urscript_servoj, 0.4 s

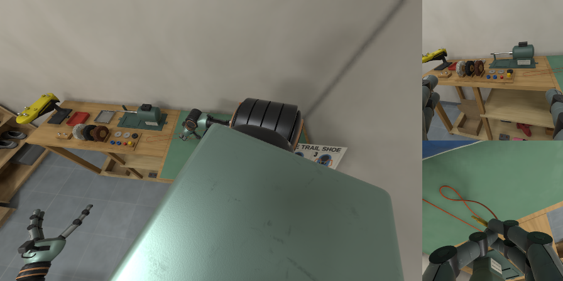R joints -11 38 97 34 -61 -79, 458 -428 926, 40 0 -92, 10 99 4, 0, tips 0 -2 143, 12 3 146, -12 2 145. L joints 5 12 87 86 -53 -1, 589 133 1075, 62 -76 -19, -78 -59 -20, 126, tips 0 75 145, 12 -74 147, -12 -74 147. Torso joints 901. Base. Head -62 57. Camera 85 -63 1649, 25 -48 -84, -89 -46 0
servoj([-0.1975, 0.6552, 1.7002, 0.6020, -1.0639, -1.3708]) # right
rq_move(255) # right
set_thumb([0.000, -0.002, 0.143]) # right
set_index([0.012, 0.003, 0.146]) # right
set_middle([-0.012, 0.002, 0.145]) # right
servoj([0.0823, 0.2054, 1.5191, 1.5083, -0.9221, -0.0213]) # left
rq_move(0) # left
set_thumb([0.000, 0.075, 0.145]) # left
set_index([0.012, -0.074, 0.147]) # left
set_middle([-0.012, -0.074, 0.147]) # left
set_torso([0.901])
set_base([0.000, 0.000, 0.0000])
set_head([-1.0894, 0.9985])

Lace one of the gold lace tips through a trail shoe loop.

servoj([-0.2933, 0.4537, 1.8299, 0.4697, -1.0677, -1.2174]) # right
set_thumb([0.000, 0.013, 0.134]) # right
set_index([0.012, -0.010, 0.139]) # right
set_middle([-0.012, -0.011, 0.139]) # right
set_base([0.000, 0.000, -0.0003])
set_head([-1.0873, 0.9990])
